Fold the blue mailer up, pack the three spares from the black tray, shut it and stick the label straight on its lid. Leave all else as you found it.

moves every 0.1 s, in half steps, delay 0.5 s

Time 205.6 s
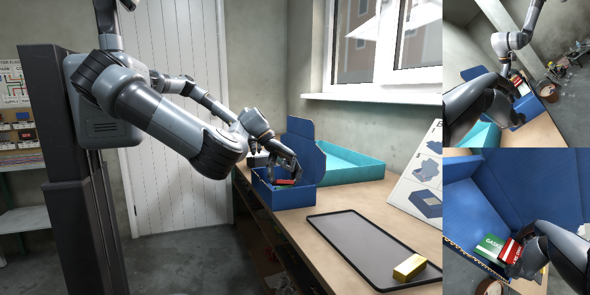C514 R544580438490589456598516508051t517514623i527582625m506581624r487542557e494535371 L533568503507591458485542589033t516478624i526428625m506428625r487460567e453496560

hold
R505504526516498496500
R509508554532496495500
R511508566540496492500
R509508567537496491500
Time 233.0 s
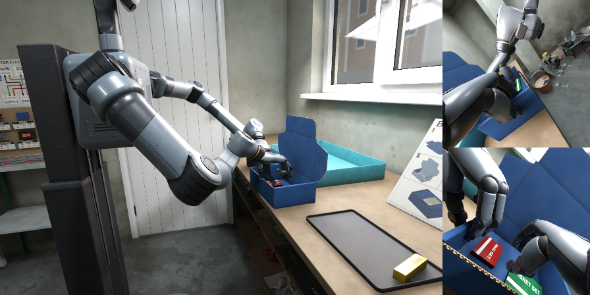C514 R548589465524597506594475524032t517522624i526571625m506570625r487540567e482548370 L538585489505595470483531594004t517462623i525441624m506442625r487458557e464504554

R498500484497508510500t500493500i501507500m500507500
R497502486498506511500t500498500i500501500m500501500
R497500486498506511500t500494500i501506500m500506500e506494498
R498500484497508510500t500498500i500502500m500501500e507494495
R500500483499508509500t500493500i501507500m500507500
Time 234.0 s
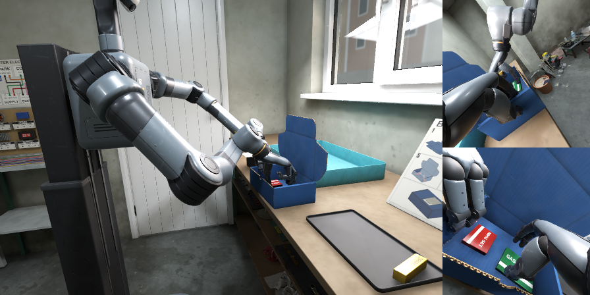C514 R546590456505600501599494511058t517510624i527584625m506584625r487540567e483547369 L538585489505595470483531594004t516462623i525441624m506442625r487458557e464504554

hold
hold
R502512499
R502526499
R500532500501498502500
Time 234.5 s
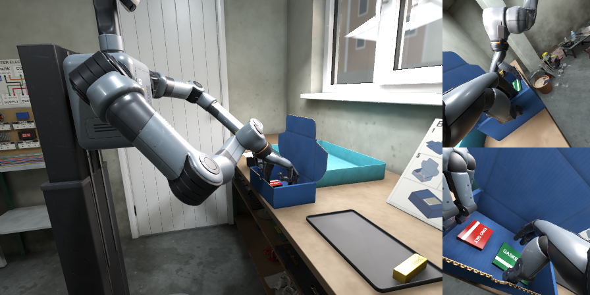C514 R546590454500600500600500508069t517504624i527589625m506590625r487540567e483547369 L538585489505595470483531594004t516462623i525441624m506442625r487458557e464504554

R500528500
R500516500500498500500
R500506500
hold
Rt500502500i500497500m500497500
Rt500504500i500495500m500495500 Lt504473487m500516491r500499500
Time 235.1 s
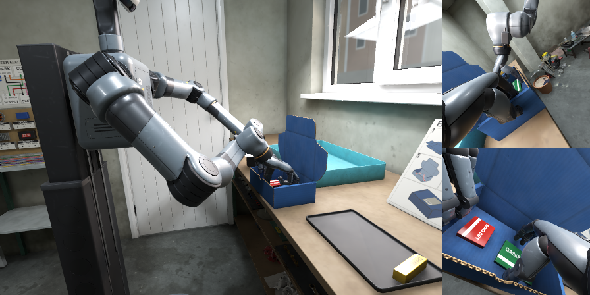C514 R546595454499600500600501509070t516503624i527590625m506590625r487540567e481548369 L538585489505595470484531594004t516462623i525441624m506442625r487458557e464504554

hold
Rt500504500i500495500m500495500
Rt500504500i500495500m500495500
Rt500504500i500495500m500495500
Rt500504500i500495500m500495500
Rt500499500i500500501m500495500
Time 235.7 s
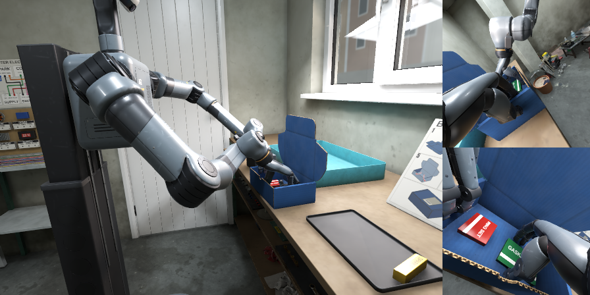C514 R546597454500600500600500510063t517506624i527585625m506586624r487540567e481549369 L538585489505595470484531594004t517462623i525441624m506442624r486458557e464504554

Rt500501500i500499500m500499500
Rt501508500i500497500m500498500r500500498
Rt501517499i500493499m500495499r500500497
Rt501520498i499491499m500492498
Rr500500497
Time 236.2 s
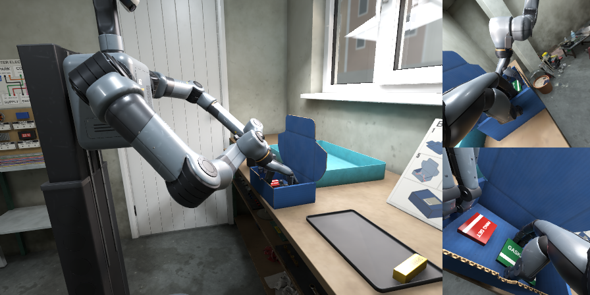C514 R546596454500600500600500510056t517508624i527581625m506580625r487540567e481549369 L538585489505595470484531594004t517462623i525441624m506442624r486457557e464504554

Rt501519498i499489499m500489498r500500497
Rr500500497 L500498500
Rr500500497
Rm500490498r500500497
R498500501
R501500508500494500500r500501497
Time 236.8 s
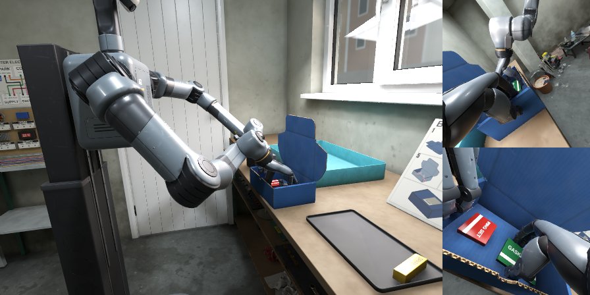C514 R546596454500600500600500510053t516511624i527580625m506580625r487540563e481549369 L538585489505595470484531594004t517462623i525441624m506442624r486457557e464504554

R504498518500488500500
R508498523500486500500
R508498523500486500500
R505498513500490500500r500501499
R501498504
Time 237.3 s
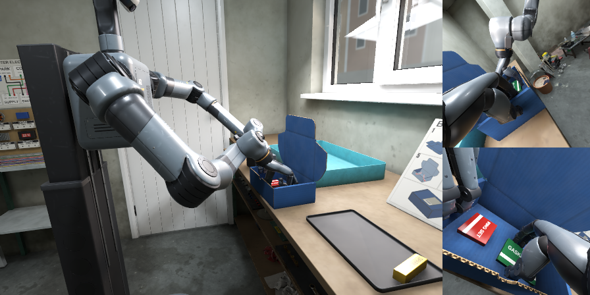C514 R546596454500600500599500510052t516511624i527580625m506579625r487540559e482548369 L538585489505595470484531594004t517462623i525441624m506442624r486457557e464504554

hold
hold
Rt501510499i500495499m500495499 Lt504473488m500517490
Rt501500500i500499500m500499500
Rt500499500i500501500m500501500
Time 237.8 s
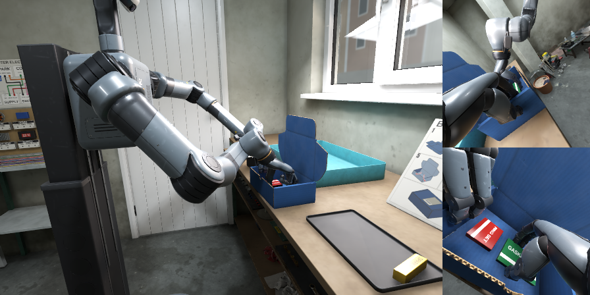C514 R548596459500600500598500521052t516511624i527579625m506579625r487542557e484547371 L538585490505595470484531594004t517462623i525441624m506442624r486457557e464504554

Rt500499500i500502500m500502500
Rt500499500i500503500m500503500
Rt500498500i500503500m500503500
Rt500492500i501509500m500509500r500499504
Rt500490500i501512500m500512500r500499505
Rt500493500r500500506
Rr500499506
Rr500499505
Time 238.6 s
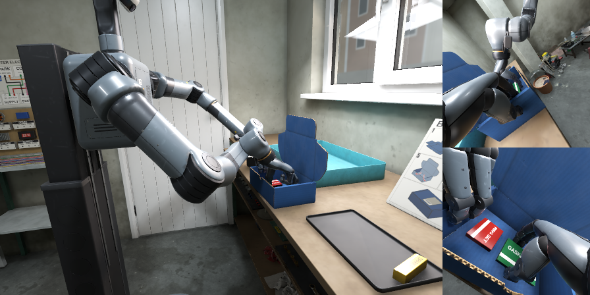C514 R548596459500600500598500521059t516508624i527583625m506583625r487542556e484547371 L538585489505595470484531594004t517462623i525441624m506442624r486457557e464504554

hold
Rr500500502
hold
hold
R500476500
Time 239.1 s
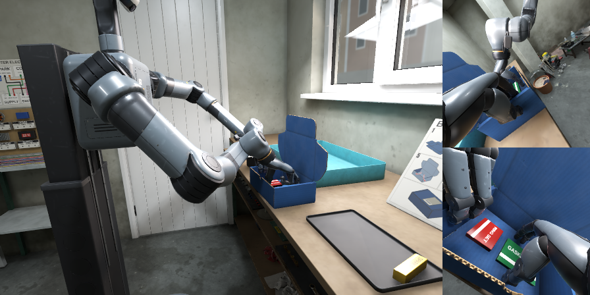C514 R548596459500600500598500521079t516499624i528595625m506594625r487540565e484547371 L538585489505595470484531594004t517462623i525441624m506442624r486457557e464504554

R500454500e513486493
R498444501e514482493
R498448501
R500466500
Lt503474488
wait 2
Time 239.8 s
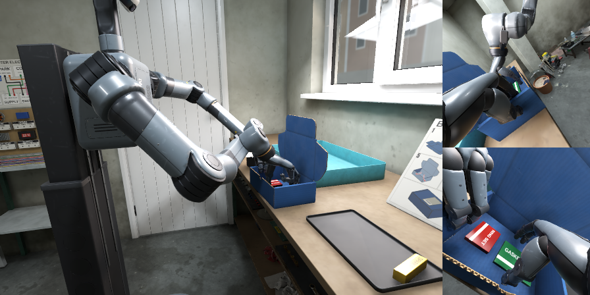C514 R547588459500600500598500521079t516499624i528595625m506594625r487540567e485545370 L538585489505595470484531594004t517462623i525441624m506443624r486457557e464504554

hold
R498466488
R497434473500502500500
R499434449500508500500
R501452421500514500500
R506468394500518500500e478490427
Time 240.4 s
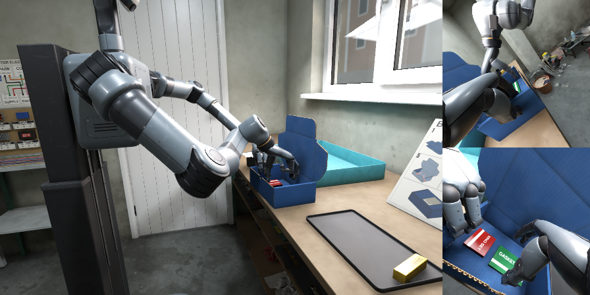C514 R548584459500600500598500521079t516499624i528595625m506594625r487540567e486544370 L538585489505595470484531594004t517462623i525441624m506443624r486457557e464504554

R512478374500522500500t501502500i500498500m500498500e469486420
R519486370500528500500t501504500e463486426
R526490372500532500500t500501500i500499500e465486438
R542496379498538501500t500504500i500496500m500495500e476488458
R559500385498546501500t500504500i500496500e492490477
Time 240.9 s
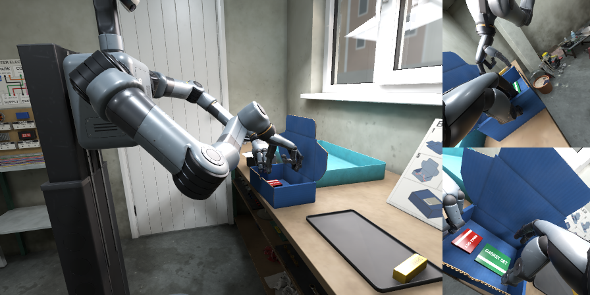C514 R548571445500600500599499514079t516499624i528595625m506594625r487540567e484541358 L538585490505595470484531594004t517463623i525441624m506443624r486457557e464504554

R573506391500552500500i500496500m500495500e504490494
R580508393500554500500t500506500i499494500m500495500e515490507
R582510392500556500500t500504500i500496500m500495500e523490517
R583510394499556498500t500506500i499494500m500493500e532488523
R583510394499556498500t500510500i499491500e539484531
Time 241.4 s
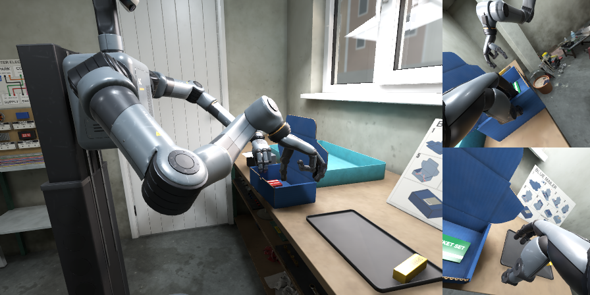C514 R556568411500600500599500484072t517502624i528591625m506591625r487540567e476538344 L537585489505595470484531594004t517463623i525441624m506443624r486457557e464504554

R583510394499556498500t500511500i499493500m500495500e546478539
R581508394497556499500t500504500m500495500e553470547
R576508403497552499500t500503500i500495500m500495500e558464556
R549504440499532498500t500499500i500498500m500499500
R520500478499512498500t500506499i500496499m500497499r500500499
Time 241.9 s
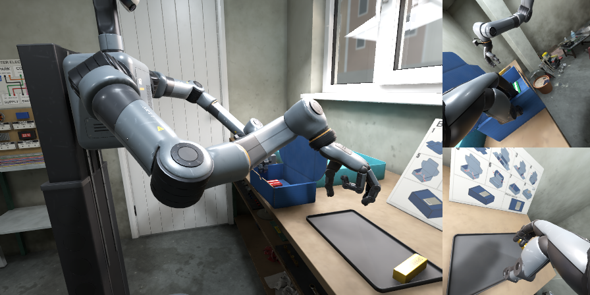C514 R579572379499600501575501434054t517511624i527582625m506581625r487540567e483535348 L538585489505595470484531594004t517463623i525441624m506443624r486457557e464504554

Rt500502500i500498500m500498500r500499500
Rt500506499i500496499m500496499r500500499
Rt500499500i500500501m500499500r500500501
Ri500501500
R503502501
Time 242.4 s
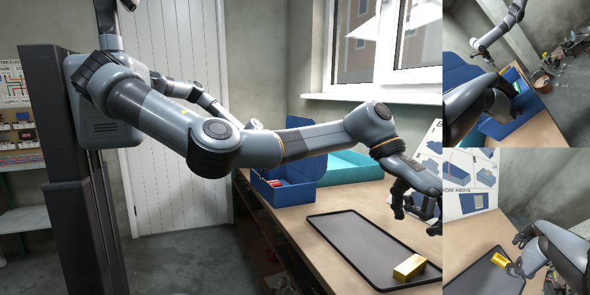C514 R594574359499600501547501412042t517518624i526575625m506577625r487541567e494528358 L538585490505595470484531594004t517463623i525441624m506443624r486457557e464504554

hold
hold
hold
R501528497499496498500t500502500i500499500
R502556493500494500500t500506500i500497500m500498500r500500498
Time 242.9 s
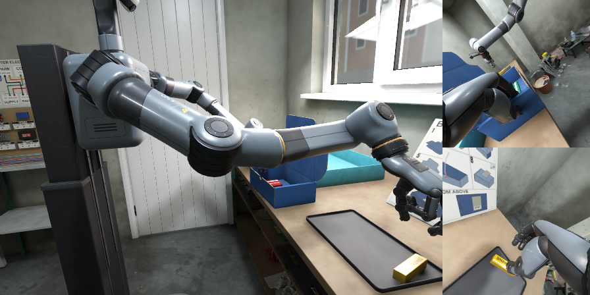C514 R594574359500600500547500412038t517520623i526574625m506574624r487540567e494528358 L538585489505595470484531594004t517463623i525441624m506443624r486457557e464504554

R501568491500494500500t500502500i500499500m500499500r500500499
R502560493500494500500t500499500
R501552496m500501500r500500501
R499542498499496498500
R498536501499498498500 Lt502474489i499514494m500517490
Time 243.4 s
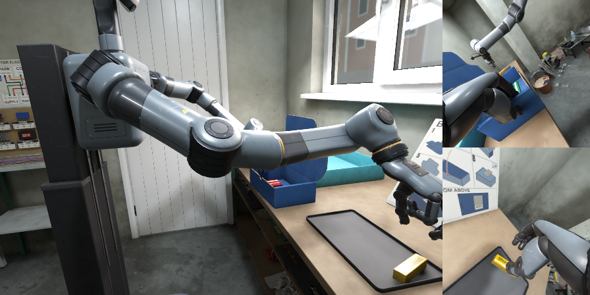C514 R595580359500600500549500413036t517521623i526574625m506574624r487540567e493530359 L538585489505595470484531594004t517463623i525441624m506443624r486457557e464504554

R499532498
R500518500
hold
hold
Rt500503500i500498500m500498500
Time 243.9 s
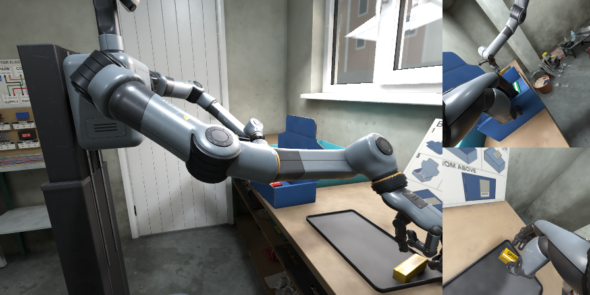C514 R595594358500600500552500415037t517520623i526573625m506574624r487540567e492533362 L538585489505595470484531594004t516463623i525441624m506443624r486457557e464504554

R499500498t500505500i500495500m500496500
Rm500496500
Rt500504500i500495500m500496500
Rt500503500i500495500m500496500
Rt500503500i500495500m500496500
Rt500504500i500495500m500496500
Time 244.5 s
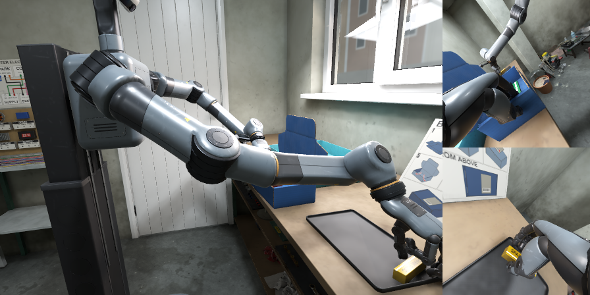C514 R595596358500600500552500415031t517524623i526570625m506571624r487540567e493533363 L538585489505595470483531594004t516463623i525441624m506443624r486457557e464504554

Ri500495500m500496500
Rt500499500i500500499m500496500
Ri500501500m500495500
Ri500501500m500495500
Rt500504499i500499500m500499500
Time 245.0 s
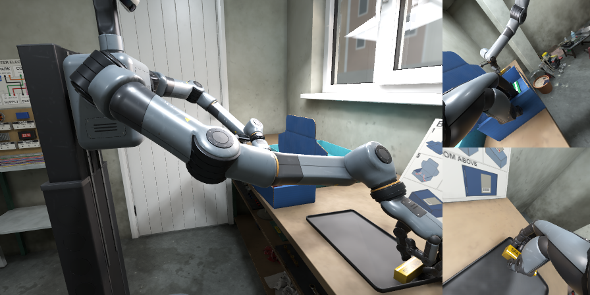C514 R595596358500600500552500415021t517527624i525564625m506565624r487540567e493533363 L538585489505595470484531594004t516463623i525441624m506443624r486457557e464504554

Rt501512497i500495498m500498498r500500498
Rt501519495i499492498m500495497r500500497
Rt501519495i499492498m500493497
Rm500492497r500500497
Rt502516495i499491497r500500497
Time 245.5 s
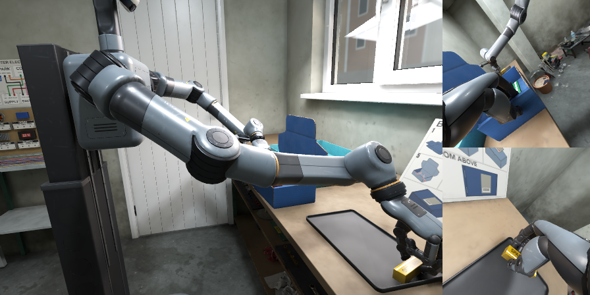C514 R595595358500600500552500415020t517526623i525564625m506562625r487540567e493533363 L538585489505595470484531594004t516463623i525441624m506443624r486457557e464504554

Rm500491496
Rr500500497
hold
hold
Rr500501497
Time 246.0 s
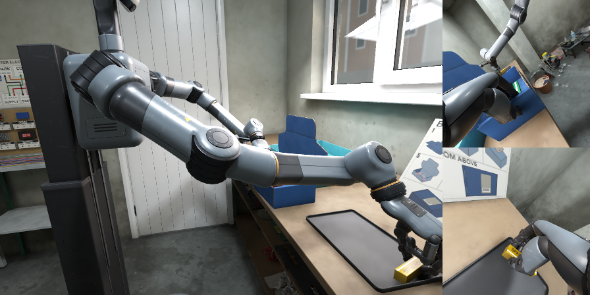C514 R595595358500600500552500415017t517530623i525564625m506563624r487540563e493533363 L538585489505595470484531594004t516463623i525441624m506443624r486457557e464504554

R498498501
hold
hold
Rr500501499
hold
R498478501
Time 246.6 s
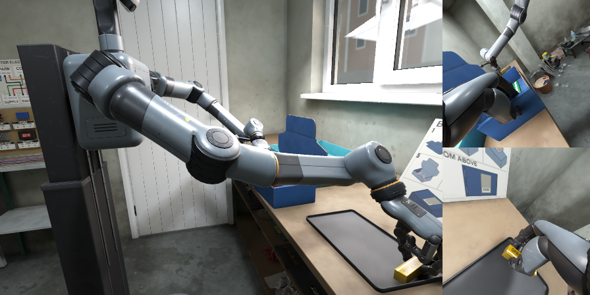C514 R595596358500600500552500415017t517529623i525563624m506562624r487541558e492534363 L538585489505595470484531594004t516463623i525441624m506443624r486457557e464504554

R495442504500498500500
R487424517500488500500e486488456
R470428536500476500500
R450444562501460502500
R432460588501444502500
R419472606501432502500
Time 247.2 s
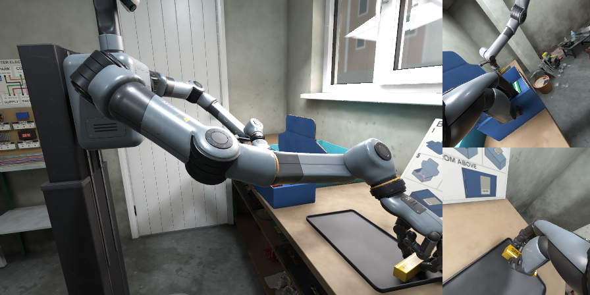C514 R594590358500600500553500415017t517529623i525563624m506562624r486542556e492533360 L538585489505595470483531594004t516463623i525441624m506443624r486457557e464504554

R415474611501428502500e454504449
R413476614501428502500
R415476613501428502500
R418478614501430502500
R420480616501436502500
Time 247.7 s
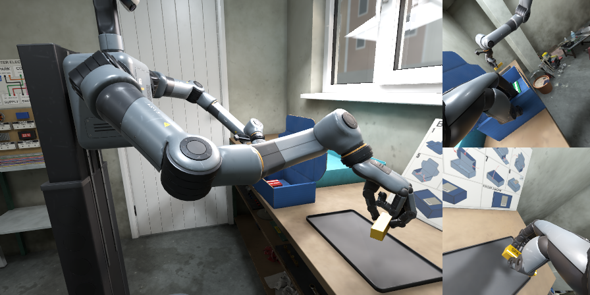C514 R581576376501600500582499443017t517529623i525563624m506562624r486542556e480535345 L538585489505595470484531594004t516463623i525441624m506443624r486457557e464504554

R431486620501446504500e513500512
R445492626501462502500e531508538
R459498636501478502500e544520565
R471504640e549524589 Lt504474489
R478506642e549522601
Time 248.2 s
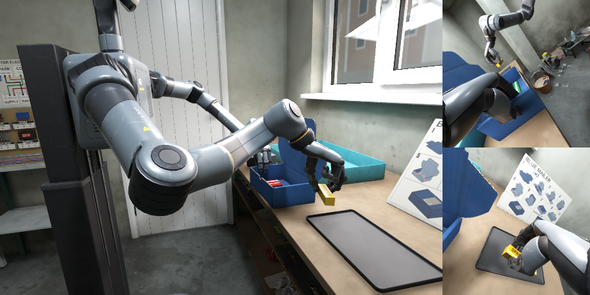C514 R559569407501600500600499503017t517529623i525563624m506562624r486542556e474535338 L538585489505595470484531594004t516463623i525441624m506443624r486457557e464504554

R478508642e544516610
R482506609
R490500555
R497500510502498499500
hold
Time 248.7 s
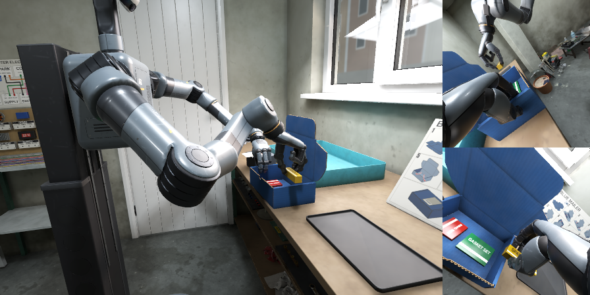C514 R548569446500600500598500521017t517529623i525563624m506562624r486542556e485540357 L538585489505595470484531594004t517463623i525441624m506443624r486457557e464504554

R501500496
R503520503
R508556510
R508580510
R506582504
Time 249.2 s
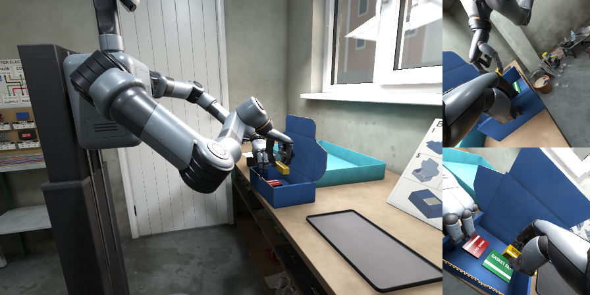C514 R546570457500600500598500522017t517529623i525563624m506562624r486542556e489541368 L538585489505595470484531594004t517463623i525441624m506443624r486457557e464504554

R503570501e489512504
R500556500
R500536500
R500516500
hold
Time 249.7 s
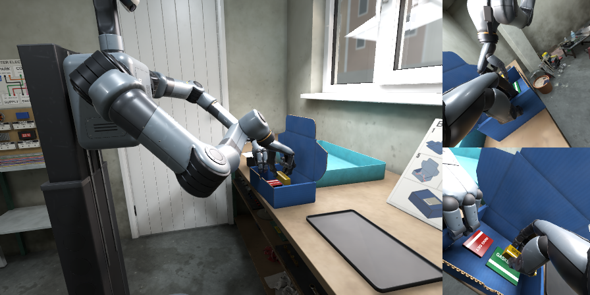C514 R548584458500600500598500522017t517529623i525563624m506562624r486542556e486544370 L538585489505595470484531594004t517463623i525441624m506443624r486457557e464504554

hold
R499502498t502513497i499494498m500494497
Rt501504499i500498499m500498499
Rt500499500i500501500m500501500
Rt500499500i500501500m500501500
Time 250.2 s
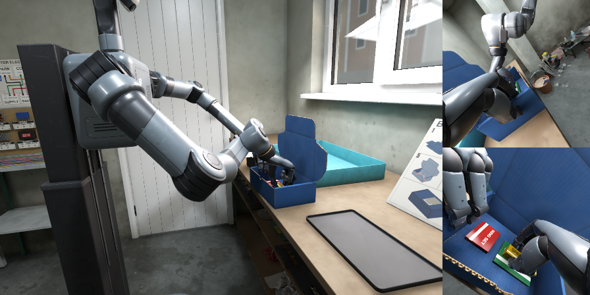C514 R548592459500600500598500522017t517529623i525563624m506562624r486542556e484546370 L538585489505595470484531594004t517463623i525441624m506443624r486457557e464504554

Rt500498500i500502500m500502500
Rt500498500i500503500m500503500
Rt500494500i501506500m500508500r500499502
Rt500489500i501511500m500513500r500499505
Rt500491500i501510500r500499505
Rr500499506
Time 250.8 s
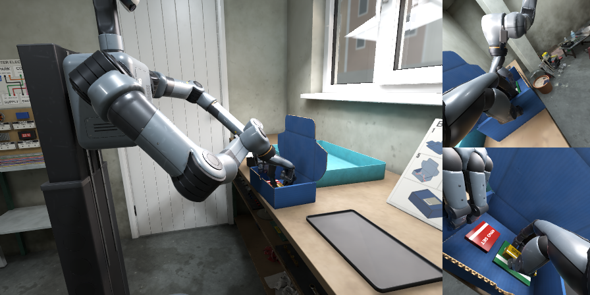C514 R548593458500600500598500522021t517527623i525565624m506564624r486542556e484546370 L538585489505595470484531594004t517463623i525441624m506443624r486457557e464504554

Rr500499505
Ri500501500r500499505
hold
Ri500501501
hold
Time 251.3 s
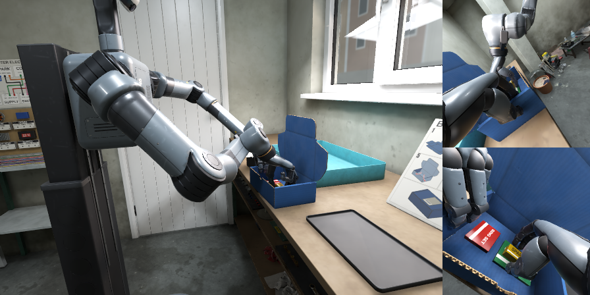C514 R548593458500600500598500522043t517517623i526576624m506577624r487541562e484546370 L538585489505595470484531594004t517463623i525441624m506443624r486457557e464504554

hold
R498476501
R498454501
R499444498
R497448499
R498468501
R500488500
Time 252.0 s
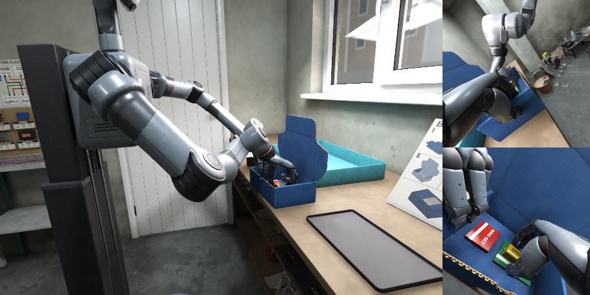C514 R548591458500600500598500522045t517516623i526578625m506577624r487540567e485546370 L538585489505595470484531594004t517463623i525441624m506443624r486457557e464504554

hold
hold
hold
R498496501e504492499 L500500500
R498488501e504484499 Le505494496
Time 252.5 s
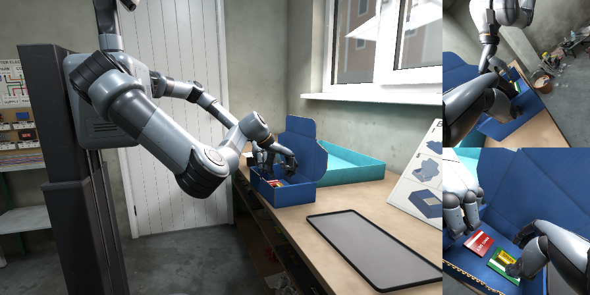C514 R548581458500600500598500522045t517516623i526578625m506577624r487540567e486544370 L538585489505595470484531594004t517463623i525441624m506443624r486457557e464504554

R500480500e503478501 Le506490494
R500472500e501472502 Le506488494
R500466500e501466502 Lt502474489m500518489e504490492
R500464500e500462500 L497500499e505488490
R500462500e500462500 Le505488490
R500462500e500462500 Le505488490
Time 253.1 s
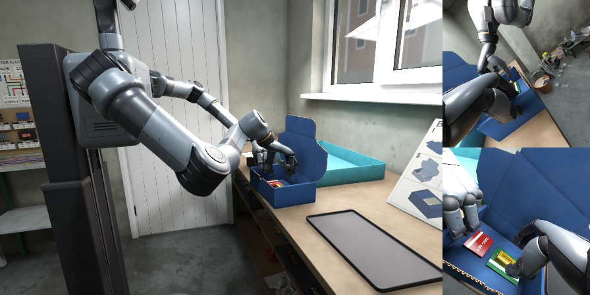C514 R547579458500600500598500522045t517516623i526578625m506577624r487540567e487541369 L538585489505595470484531594004t517463623i525441624m506443624r486457557e465502553

R500464500e500464500 Le504488488
R498466501e500466500 L500498500e505488490
R497472499e500472500 Le501492491
R499480498e500480500 L497498499
R500488500e501488502 L500496500
